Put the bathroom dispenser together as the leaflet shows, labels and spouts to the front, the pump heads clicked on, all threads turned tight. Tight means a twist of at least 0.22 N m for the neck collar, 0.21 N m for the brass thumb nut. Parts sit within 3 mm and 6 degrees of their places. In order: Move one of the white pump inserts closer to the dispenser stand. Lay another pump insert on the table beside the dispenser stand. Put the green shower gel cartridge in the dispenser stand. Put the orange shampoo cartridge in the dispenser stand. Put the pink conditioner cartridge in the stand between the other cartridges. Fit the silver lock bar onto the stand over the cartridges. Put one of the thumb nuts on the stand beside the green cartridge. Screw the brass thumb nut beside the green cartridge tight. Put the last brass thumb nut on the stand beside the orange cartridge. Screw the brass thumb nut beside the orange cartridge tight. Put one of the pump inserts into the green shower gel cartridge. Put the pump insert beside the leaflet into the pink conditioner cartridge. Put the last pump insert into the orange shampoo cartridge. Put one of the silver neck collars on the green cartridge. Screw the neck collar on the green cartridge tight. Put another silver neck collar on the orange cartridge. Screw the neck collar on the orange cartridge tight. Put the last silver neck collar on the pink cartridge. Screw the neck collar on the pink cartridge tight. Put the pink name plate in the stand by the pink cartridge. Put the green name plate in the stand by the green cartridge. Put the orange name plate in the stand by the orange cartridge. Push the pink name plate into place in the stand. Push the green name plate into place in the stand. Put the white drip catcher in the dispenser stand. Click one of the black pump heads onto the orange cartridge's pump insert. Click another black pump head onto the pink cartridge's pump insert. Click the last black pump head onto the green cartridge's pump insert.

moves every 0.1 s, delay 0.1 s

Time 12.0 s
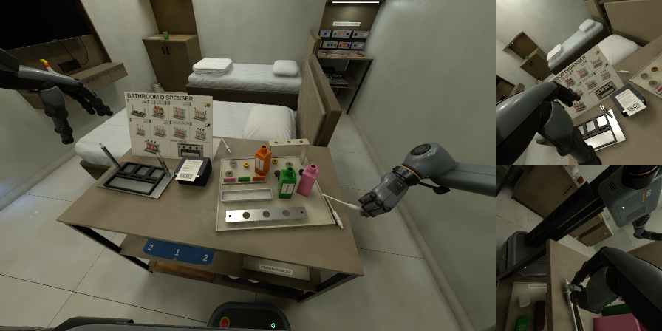C545 R591624318471595512427486433001t517533623i524556625m506545564r486543557e623538258 L405555336500600499497499400096t517513622i529394623m506393625r482393621e372560246 E502545

R441499498498513500500
R441499497499513500500
R441499497499513500500
R441499497499514500500
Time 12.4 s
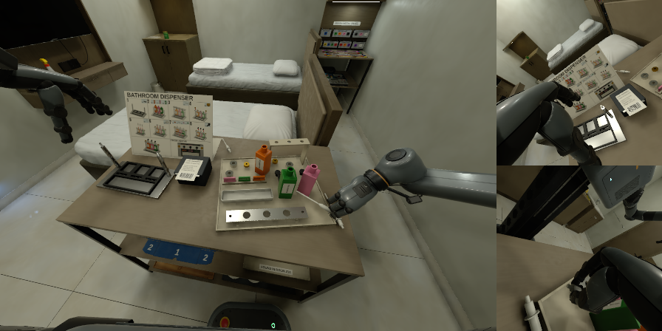C545 R565624316475596515415486449001t517533623i524556625m506545564r486543557e623535256 L405554336500600499497499400096t517513622i529394623m506393625r482393621e373560246 E502545

R440500498499514500500
R440500498499513500500
R440500498499513500500e490498527
R440500498499514500500e485497533
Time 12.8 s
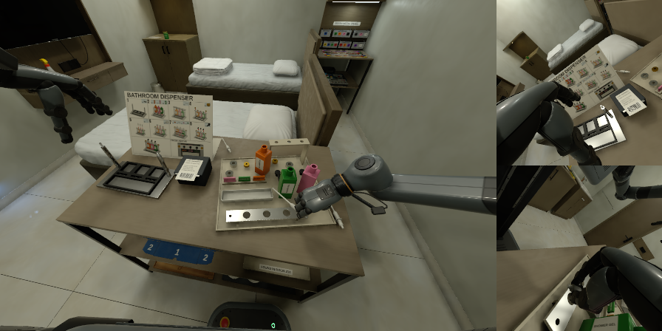C545 R540623315479596518406486467001t517533623i524556625m506545564r486543557e621536262 L405554336500600499497499400096t517513622i529394623m506393625r482393621e373560246 E502545

R440500499499514500500e479496538
R440501499499515500500e472494543
R439502500498518500500e461488548
R438503501498522500500e447482550
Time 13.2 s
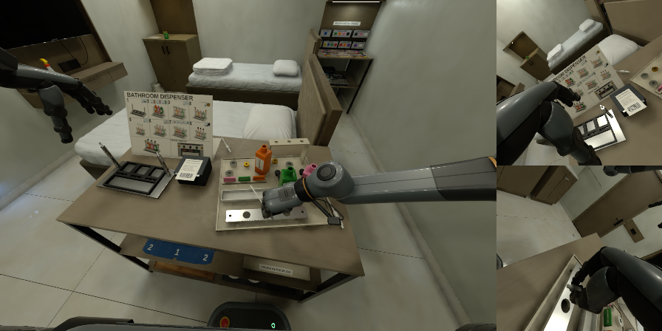C545 R514623314485597520402487488001t517533623i524556625m506545564r486543557e612533279 L405554336500600499497499400096t517513622i529394623m506393625r482393621e373560246 E502545

R439504501498524500500e434480547
R440505501498525499500e425482541
R439505502498525499500e419486533
R440506503498525499500e417492523
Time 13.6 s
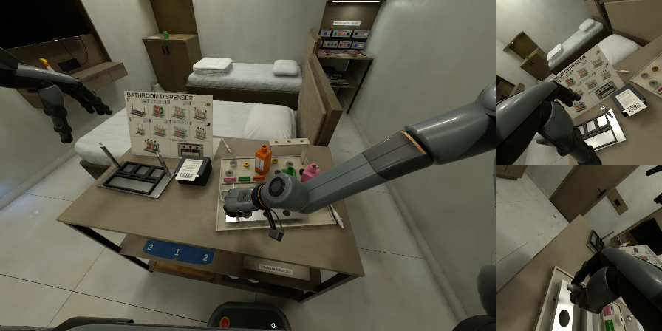C545 R488624315493598520403488523001t517533623i524556625m506545564r486543557e584524299 L405554336500600499497499400096t517513622i529394623m506393625r482393621e373559246 E502545

R441506503499525499500e417496512
R443507502499524499500e421500503
R450509502499520499500
R462512503499514499500e456517500
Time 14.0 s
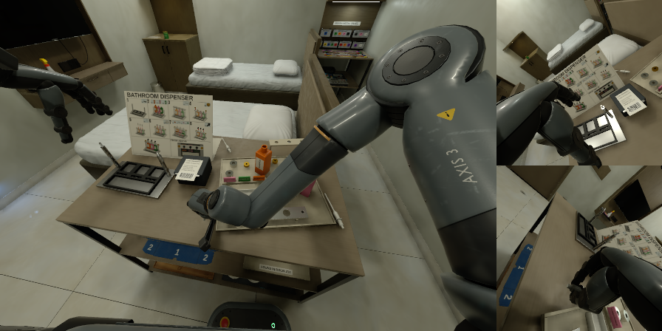C545 R463627316502598518418491557001t517533623i524556625m506545564r486543557e549522305 L405554336500600499497499400096t517513622i529394623m506393625r482393621e373560246 E502545

R473515505500509500500e472522502
R481517507500506500500t503515495
R487515506500504500500
R493508502
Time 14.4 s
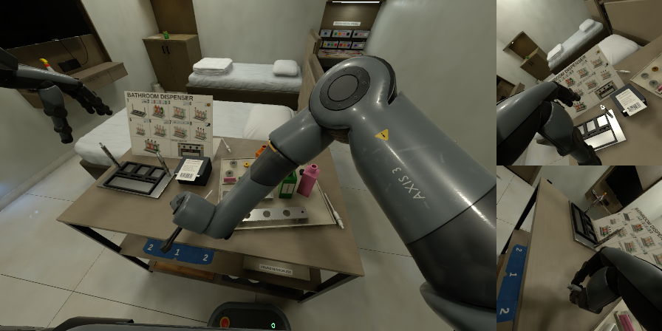C545 R450633319507598517428493569001t517533623i524556625m506545564r486543557e534529305 L405554336500600499497499400096t517513622i529394623m506393625r482393621e373560246 E502545

hold
hold
hold
R500500500
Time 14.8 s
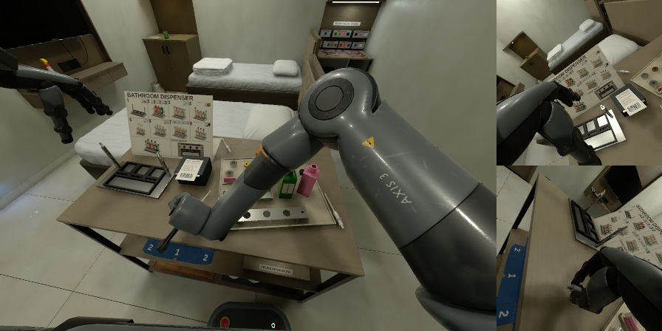C545 R449635319507598517429493570000t516533623i524556625m506545564r486543557e533531305 L405554336500600499497499400096t517513622i529394623m506393625r482393621e373560246 E502545

hold
R499502500
R500506500501500500500
R501509500
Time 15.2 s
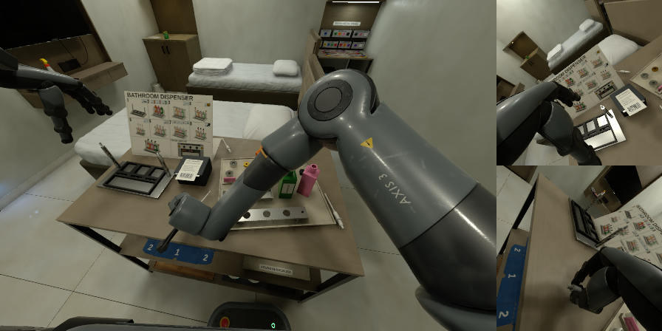C545 R448636319507598517429493570000t516533623i524556625m506545564r486543557e533532305 L405554336500600499497499400096t517513622i529394623m506393625r482393621e373560246 E502545

R500511500502500499500
R500509500
R500505499
hold
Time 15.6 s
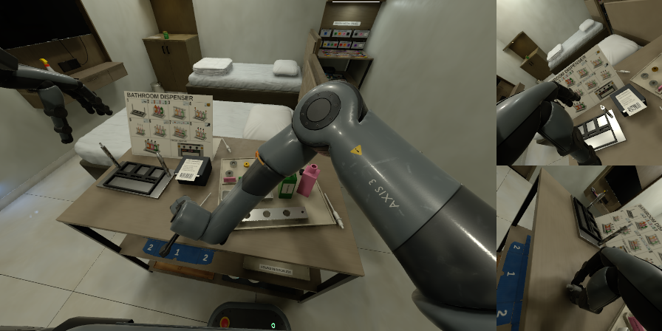C545 R449640319508598519429492570000t516533623i524556625m506545564r486543557e531535305 L405554336500600499497499400096t517513622i529394623m506393625r482393621e373560246 E502545

hold
Rt502513496i499487495
Rt501505499i500495498
Rt500499500i500501500
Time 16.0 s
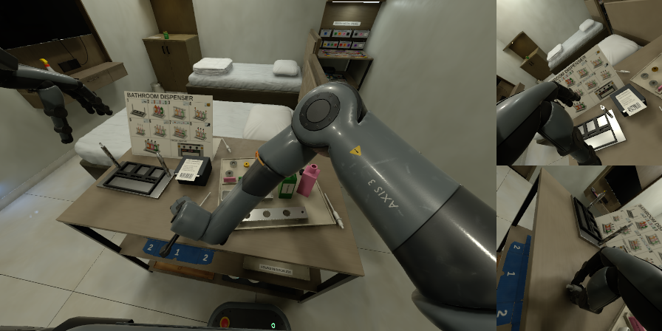C545 R448640319508598519429492570000t516534623i524556625m506545564r486543557e531536305 L405554336500600499497499400096t517513622i529394623m506393625r482393621e373560246 E502545

Ri500501500
Rt501498500i500501500
Rt501498500i500502500
Rt501495500i501505500m500500501
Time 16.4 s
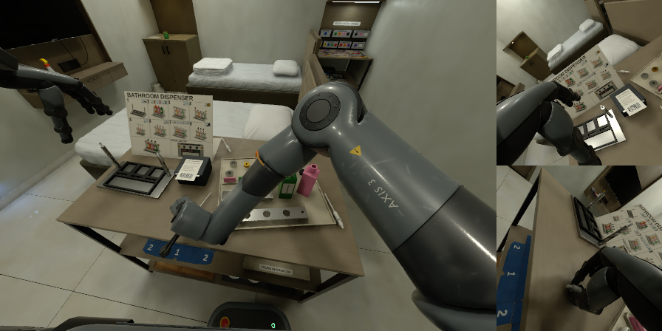C545 R449640319508598519429492570004t516531623i524558625m506545564r486543557e531536305 L405554336500600499497499400096t517513622i529394623m506393625r482393621e373560246 E502545

Rt501493500i501509500m500499505r500498504
Rt500495500i500507500m500498507r500499505
Rt500499500m500499508r500499505
Rm500500506r500499505
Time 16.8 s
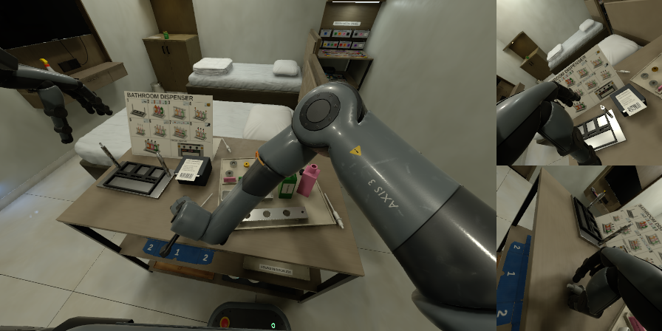C545 R449640319508598519429492570013t517525623i525566625m506543569r487542560e531536305 L405554336500600499497499400096t517513622i529394623m506393625r482393621e373560246 E502545

Rr500499505
R501500499m500500502r500499504
hold
R501499499m500500501
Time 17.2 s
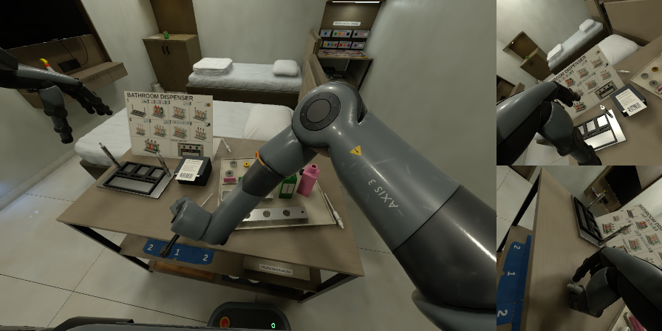C545 R449640319508598519429492570012t517526623i525566625m506544574r487541566e531536305 L405554336500600499497499400096t517513622i529394623m506393625r482393621e373560246 E502545

R501492499
R502483499e503484497
R511481499500499500500e511480498
R523484499499497500500e522482501
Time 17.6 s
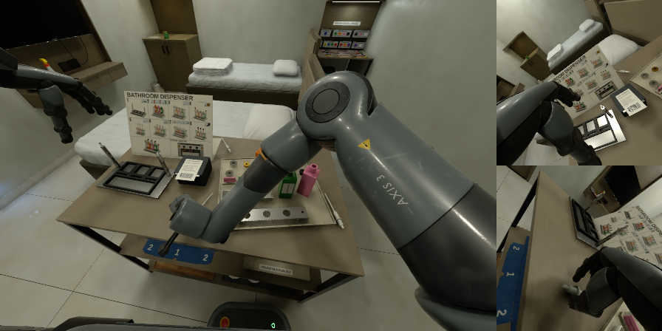C545 R450635319507598519429492570012t517526623i525566625m506544575r487541566e532532305 L405554336500600499497499400096t517513622i529394623m506393625r482393621e373560246 E502545

R537489500498495500500e537485504
R549494500498494501500e549489504
R555497498497493501500e558492502
R557497498497492500500e561494497
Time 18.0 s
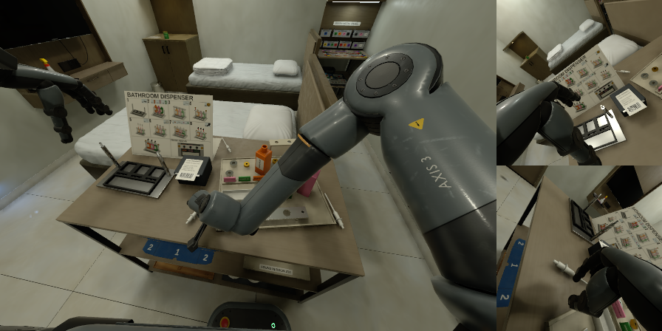C545 R467631318505598517424493564012t517526623i525566625m506544575r487541566e548525306 L405554336500600499497499400096t517513622i529394623m506393625r482393621e373560246 E502545

R557498498497492500500e561494491
R557499498497493500500e561495484
R555499498497493500500e560498479
R554500498497492500500e559500473
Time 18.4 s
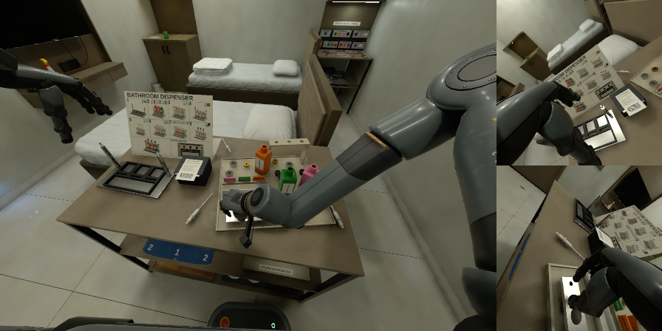C545 R492630317502599513417495555012t517526623i525566625m506544575r487541566e575523302 L405554336500600499497499400096t517513622i529394623m506393625r482393621e373560246 E502545

R555500499497493500500e555500467
R556501499497493500500e551501462
R556501499497492500500e548502457
R555501498497493500500e540502455
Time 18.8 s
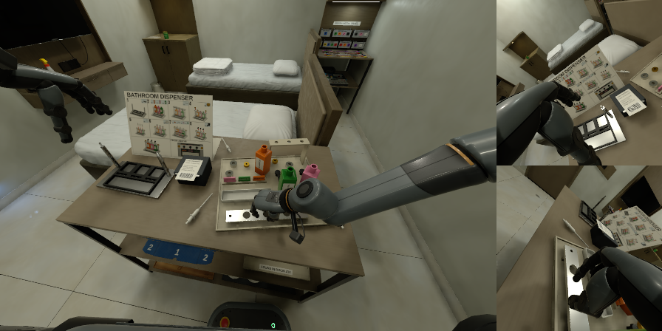C545 R516630316500600509411496546012t517526623i525566625m506544575r487541566e600524288 L405554336500600499497499400096t517513622i529394623m506393625r482393621e373560246 E502545

R545501499498494501500e528502463
R532499501498496501500
R527501501498497499500
R526501500498497499500e514508478
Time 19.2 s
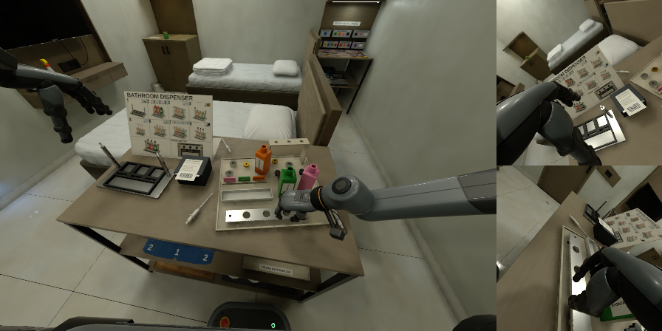C545 R533630315498600507408495538012t517526623i525566625m506544575r487541566e614526271 L405554336500600499497499400096t517513622i529394623m506393625r482393621e372560246 E502545

R532501500498496500500e518515471
R545501499497494500500e519517463
R554500498497493500500e516516460
R558500498497493500500e511512464
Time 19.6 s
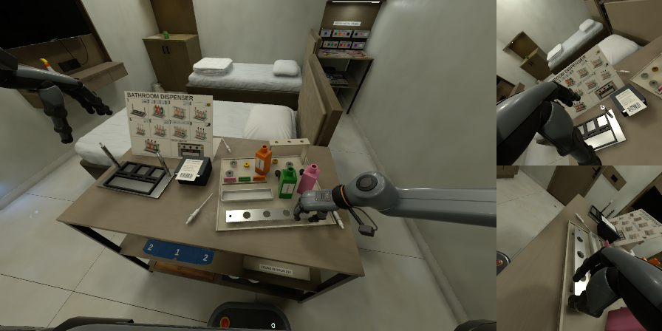C545 R550630314497600503405496531012t517526623i525566625m506544575r487541566e622532258 L405554336500600499497499400096t517513622i529394623m506393625r482393621e373560246 E502545

R557500499497492500500
R553500499497492501500
R545502500498494501500
R533507500499496500500
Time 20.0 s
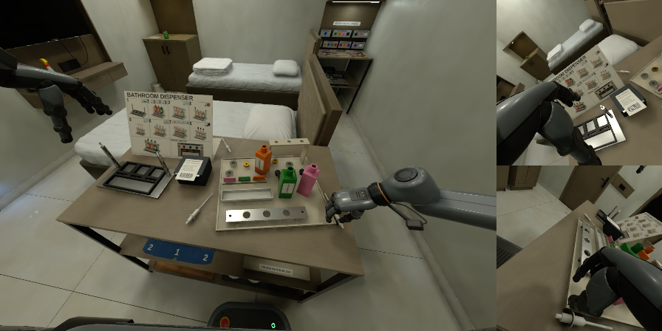C545 R574630313496600499402496520012t517526623i525566625m506544575r487541566e625535245 L405554336500600499497499400096t517513622i529394623m506393625r482393621e373560246 E502545

R519508500
R507505500499499499500
hold
hold
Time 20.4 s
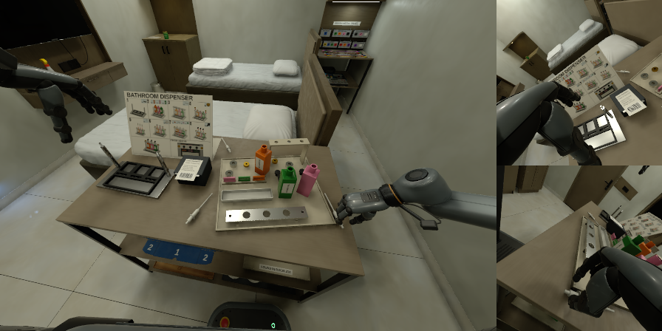C545 R581633313496600498402497517012t517526623i525566625m506544575r487541566e625535245 L405554336500600499497499400096t517513622i529394623m506393625r482393621e373560246 E502545

hold
hold
R500507500
R500515500500501501500
R501516500
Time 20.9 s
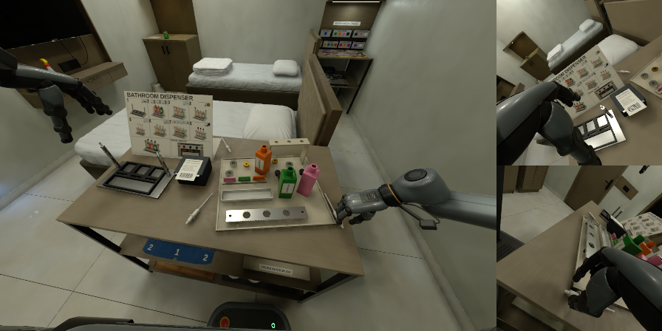C545 R581634313496600498402497517012t517526623i525566625m506544575r487541566e625535246 L405554336500600499497499400096t517513622i529394623m506393625r482393621e373560246 E502545

R501513500
R502508500
R504503500
R505501500
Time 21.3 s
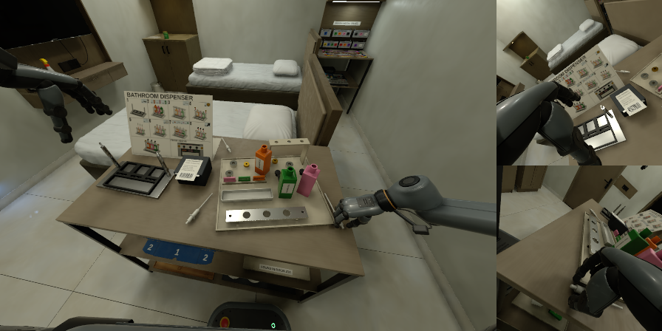C545 R581640313495600497402496518012t517526623i525566625m506544575r487541566e625537249 L405554336500600499497499400096t517513622i529394623m506393625r482393621e373560246 E502545

R506500500
R506500501
R506500501
R504500503
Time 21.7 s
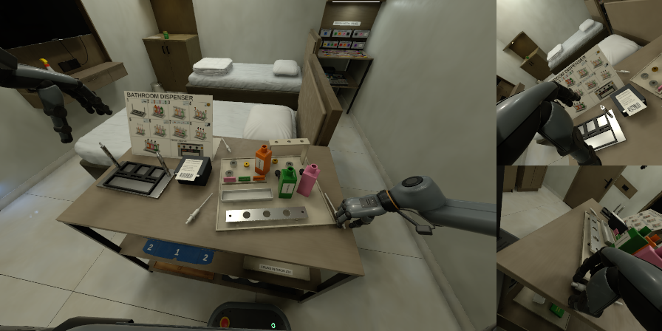C545 R584640313495600498402496518012t517526623i525566625m506544575r487541566e625537249 L405554336500600499497499400096t517513622i529394623m506393625r482393621e373560246 E502545

R501500505
R499500507
R498501507
R499501504
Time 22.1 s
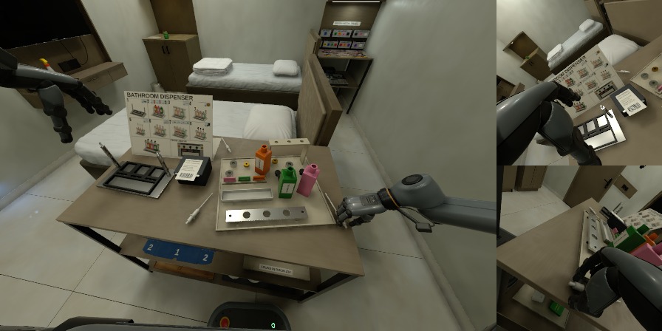C545 R585640316495600498402496518012t517526623i525566625m506544575r487541566e625538250 L405554336500600499497499400096t517513622i529394623m506393625r482393621e373560246 E502545

R500500501
hold
hold
Rt500504501i499494500
hold
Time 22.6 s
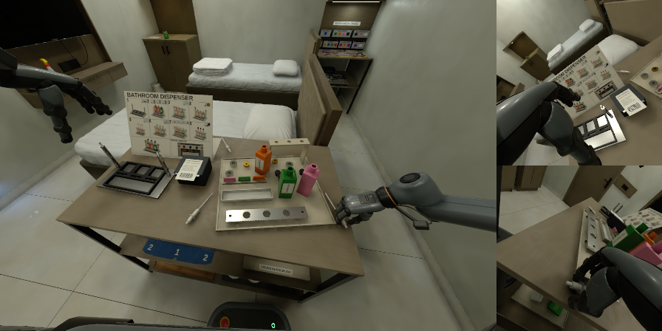C545 R585640317495600498402496518012t517526623i525566625m506544575r487541566e625538251 L405554336500600499497499400096t517513622i529394623m506393625r482393621e373560246 E502545

Rt500504500i499494500
Rt500506500i499493500
Rt500506500i499494500
Rt500505500i499493500
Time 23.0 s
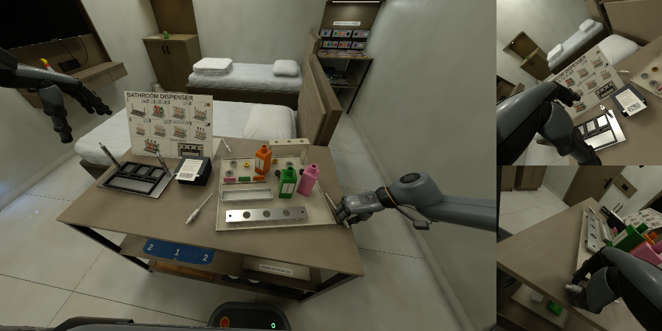C545 R585640317495600498402496518004t517531624i525560625m506544575r487541566e625538251 L405554336500600499497499400096t517513622i529394623m506393625r482393621e373560246 E502545

Rt501503499i500494498
Rt501509496i499489495m500500498r500500498
Rt502515494i499484492m500500497r500500497
Rt503517494i499484493
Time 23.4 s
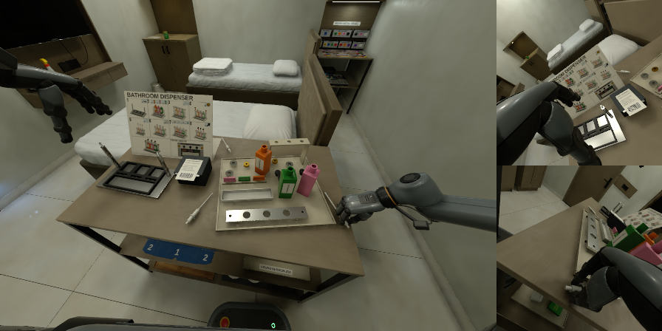C545 R585640317495600498402496518001t516532624i524556626m506544574r487541566e625538251 L405554336500600499497499400096t517513622i529394623m506393625r482393621e373560246 E502545

R500495500m500500497r500500497
R500486500t504516495m500500497r500500497
R499479499m500500497
R497476497500499500500m500500497r500500497
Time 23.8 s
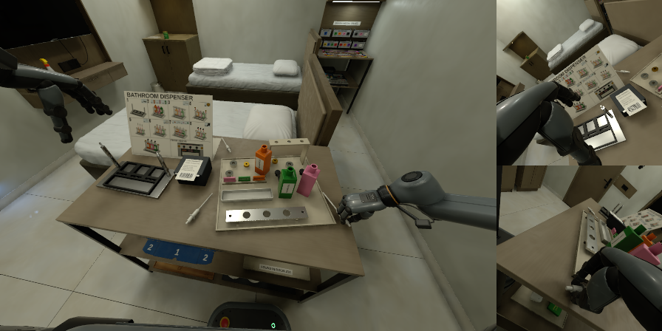C545 R585637317495600498402496518000t515534623i524556625m506544570r487541562e625537250 L405554336500600499497499400096t517513622i529394623m506393625r482393621e373560246 E502545

R492474492500494500500
R486473486499487500500m500500497r500501497
R480471480499481500500
R475468476500477500500t505516495m500500497r500501498
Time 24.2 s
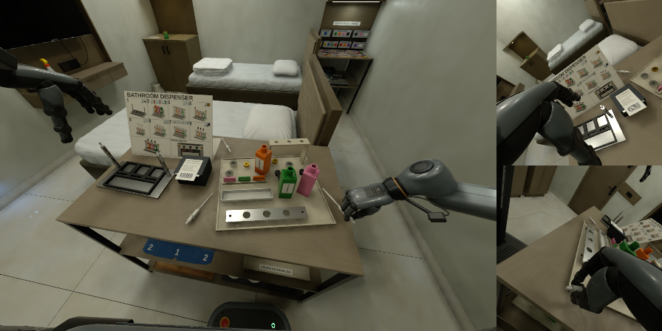C545 R581626313496600497400496508000t515534623i524556625m506544567r487541559e625534244 L405554336500600499497499400096t517513622i529394623m506393625r482393621e373560246 E502545

R473467474500476500500
R474467474499476501500
R477471477499479501500m500501499r500501499
R482479482499484500500
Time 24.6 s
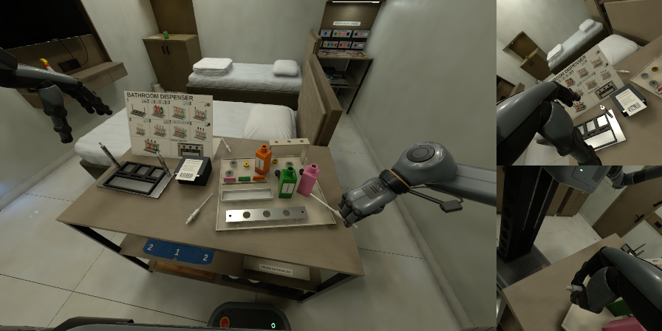C545 R570612302497600496404496473000t515534623i524556625m506544564r487542557e625533240 L405554336500600499497499400096t517513622i529394623m506393625r482393621e373560246 E502545

R489487489499490500500
R495494496
hold
R500500500
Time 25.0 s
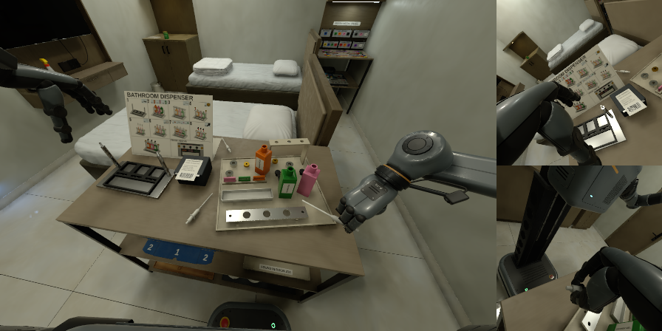C545 R565605297498600495409496458000t515534623i524556625m506545564r486543556e625532240 L405554336500600499497499400096t517513622i529394623m506393625r482393621e373560246 E502545

hold
hold
E498500
E482501
E453503
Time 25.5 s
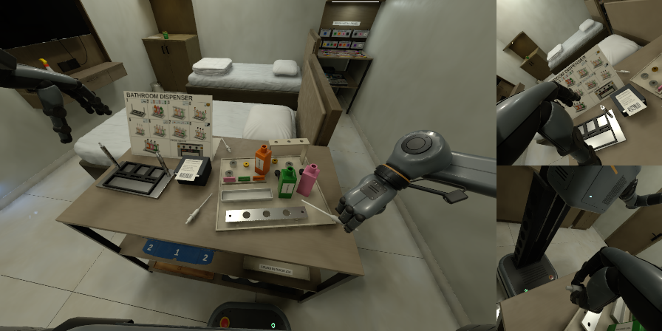C545 R564605297497600495409496458000t515534623i524556625m506545564r486543556e625532241 L404554335500600499497499400096t517513622i529394623m506393625r482393621e373560245 E502545

E419505
E394507
E385508
E394507
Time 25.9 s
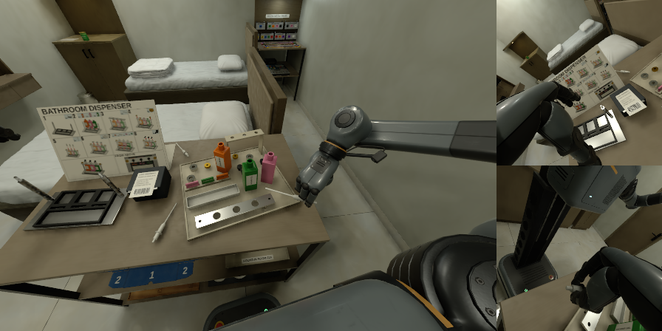C547 R538605315499600494429496430000t515534623i524556625m506545564r486543556e613531283 L374554296500600499531499405096t517513622i529394623m506393625r482393621e375559201 E482547

E420505
hold
hold
hold
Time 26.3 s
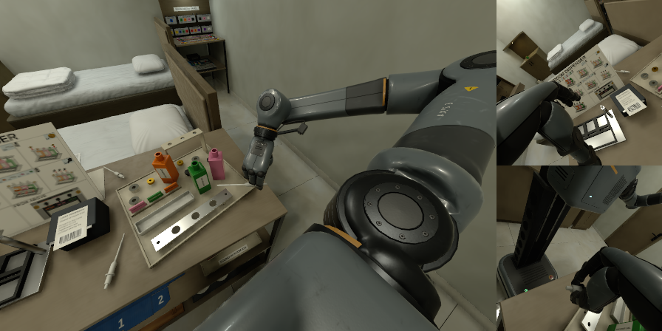C548 R508604323501600495456496410000t515534623i524556625m506545564r486543556e590531317 L359553252500600499561499420096t517513622i529394623m506393625r482393621e391559162 E463548

Rt506516495i499484493
hold
hold
hold
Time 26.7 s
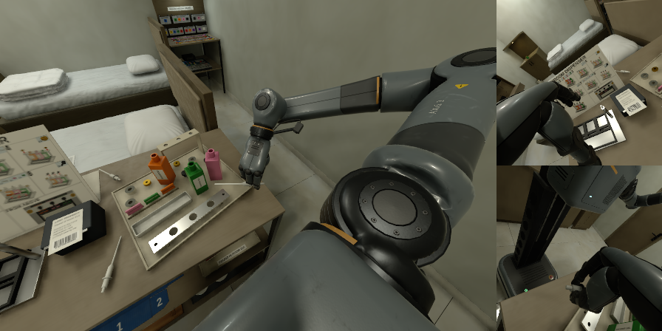C548 R506604323501600495457496410000t517533623i524556625m506545564r486543556e589531318 L359553250500600499562499421096t517513622i529394623m506393625r482393621e392559161 E462548

B498500498
B492500488
B481500472
R503499498 L503498499 B470501455
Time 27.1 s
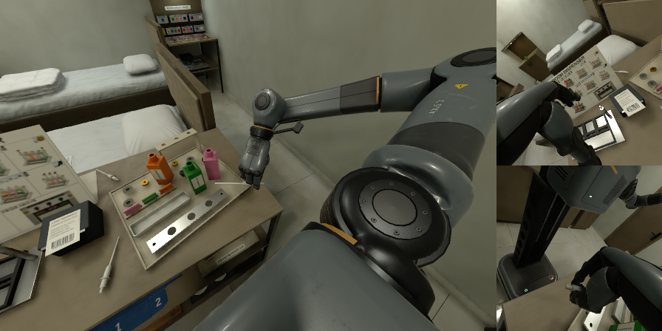C548 R507604323501600494457495410000t517533623i524556625m506545564r486543556e588531319 L359554250501600499562499421096t517513622i529394623m506393625r482393621e393559160 E462548

B462502442
R504499498 B456503434
L501499500 B453503432
B452503433
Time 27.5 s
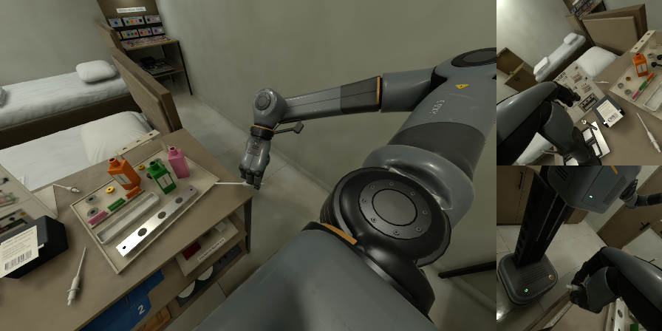C548 R507604323501600494457495410000t517533623i524556625m506545564r486543556e584531322 L359553250500600499562499421096t517513622i529394623m506393625r482393621e391558159 E462548

B455503437
B460502444
B468502455
L498501500 B478501469
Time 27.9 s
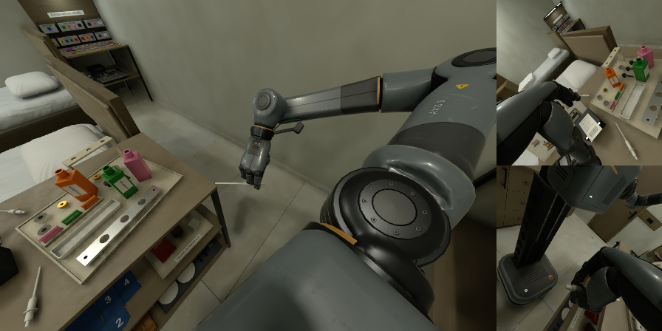C548 R506604323501600495457495410000t517533623i524556625m506545564r486543556e585531321 L359553251500600499562499421096t517513622i529394623m506393625r482393621e391558161 E462548

B489501485
R496501502 L496503501 B497501500
B501501509
B501501515
